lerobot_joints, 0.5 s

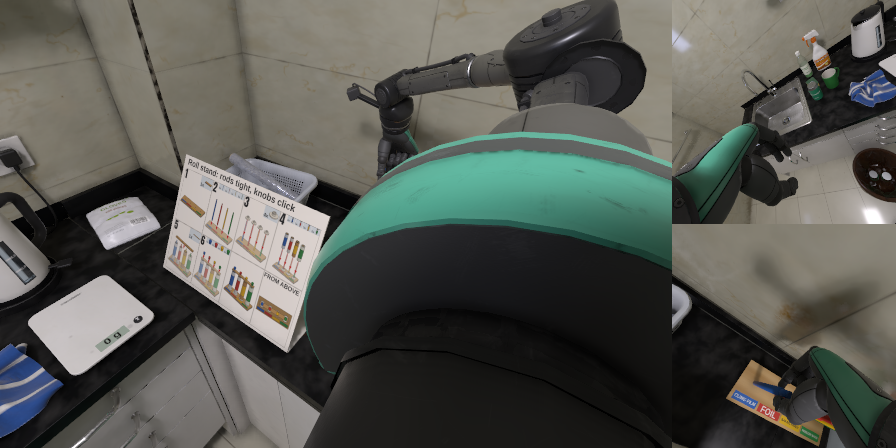R joints 26 107 -56 71 99 -61 71, 251 -745 1023, 6 34 -94, -16 -93 -34, 4, tips 14 33 124, 16 59 126, 6 45 63, -10 42 56, -22 41 51. L joints 38 91 -18 136 74 -81 54, 386 300 1181, -1 0 -100, -99 -14 1, 30, tips 15 -24 125, 24 -69 126, 6 -69 126, -10 -41 66, -21 -39 59. Torso joints 364. Base. Head -63 38. Camera 50 -77 1433, 34 -70 -63, -89 -45 2
{"right_j1.pos": 26.3, "right_j2.pos": 107.3, "right_j3.pos": -56.2, "right_j4.pos": 70.8, "right_j5.pos": 99.4, "right_j6.pos": -61.4, "right_j7.pos": 71.1, "right_grip.pos": 4, "right_thumb_x.pos": 13.9, "right_thumb_y.pos": 33.2, "right_thumb_z.pos": 123.9, "right_index_x.pos": 15.6, "right_index_y.pos": 59.0, "right_index_z.pos": 125.8, "right_middle_x.pos": 6.4, "right_middle_y.pos": 44.7, "right_middle_z.pos": 62.6, "right_ring_x.pos": -9.7, "right_ring_y.pos": 42.2, "right_ring_z.pos": 55.9, "right_little_x.pos": -21.7, "right_little_y.pos": 41.3, "right_little_z.pos": 51.1, "left_j1.pos": 37.8, "left_j2.pos": 90.7, "left_j3.pos": -17.8, "left_j4.pos": 135.8, "left_j5.pos": 74.1, "left_j6.pos": -80.8, "left_j7.pos": 54.0, "left_grip.pos": 32, "left_thumb_x.pos": 14.7, "left_thumb_y.pos": -24.1, "left_thumb_z.pos": 124.6, "left_index_x.pos": 24.2, "left_index_y.pos": -69.4, "left_index_z.pos": 125.9, "left_middle_x.pos": 6.0, "left_middle_y.pos": -69.3, "left_middle_z.pos": 125.6, "left_ring_x.pos": -10.3, "left_ring_y.pos": -40.5, "left_ring_z.pos": 66.4, "left_little_x.pos": -21.2, "left_little_y.pos": -39.3, "left_little_z.pos": 59.3, "t1.pos": 363.6, "forward.pos": 0.0, "left.pos": 0.0, "turn_left.pos": 0.0, "pan.pos": -63.1, "tilt.pos": 38.2}

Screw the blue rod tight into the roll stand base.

{"right_j1.pos": 21.4, "right_j2.pos": 97.5, "right_j3.pos": -40.3, "right_j4.pos": 61.0, "right_j5.pos": 93.1, "right_j6.pos": -87.5, "right_j7.pos": 132.6, "right_grip.pos": 1, "right_thumb_x.pos": 18.3, "right_thumb_y.pos": 45.2, "right_thumb_z.pos": 120.5, "right_index_x.pos": 17.2, "right_index_y.pos": 47.6, "right_index_z.pos": 122.2, "right_middle_x.pos": 6.4, "right_middle_y.pos": 44.8, "right_middle_z.pos": 62.6, "right_ring_x.pos": -10.7, "right_ring_y.pos": 43.2, "right_ring_z.pos": 55.9, "right_little_x.pos": -21.4, "right_little_y.pos": 41.3, "right_little_z.pos": 51.0, "left_j1.pos": 37.8, "left_j2.pos": 90.3, "left_j3.pos": -17.7, "left_j4.pos": 135.6, "left_j5.pos": 73.9, "left_j6.pos": -81.2, "left_j7.pos": 53.9, "left_grip.pos": 31, "left_thumb_x.pos": 14.8, "left_thumb_y.pos": -23.8, "left_thumb_z.pos": 124.5, "left_index_x.pos": 24.2, "left_index_y.pos": -68.7, "left_index_z.pos": 125.9, "left_middle_x.pos": 6.0, "left_middle_y.pos": -69.3, "left_middle_z.pos": 125.5, "left_ring_x.pos": -10.3, "left_ring_y.pos": -40.6, "left_ring_z.pos": 66.5, "left_little_x.pos": -21.6, "left_little_y.pos": -39.3, "left_little_z.pos": 58.6, "t1.pos": 363.6, "forward.pos": 0.1, "left.pos": 0.0, "turn_left.pos": 0.0, "pan.pos": -63.0, "tilt.pos": 38.2}
